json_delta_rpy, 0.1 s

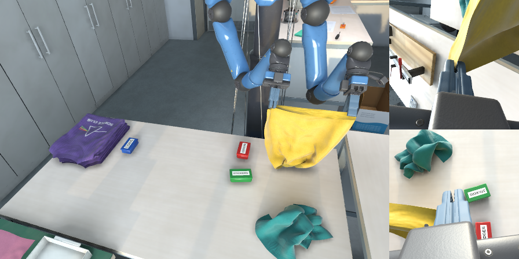R 520 105 1148, 71 1 -71, 13 -98 12, 3. L 516 374 1148, 70 0 -71, -71 -1 -70, 3. Base. Camera 1377 136 1713, -72 -30 -63, -33 94 -8

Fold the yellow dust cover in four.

{"right": {"position": {"x": 0.0, "y": 0.0, "z": 5.0}, "grip": 0.06}, "left": {"position": {"x": 0.0, "y": 0.0, "z": 5.0}, "grip": 0.00}}
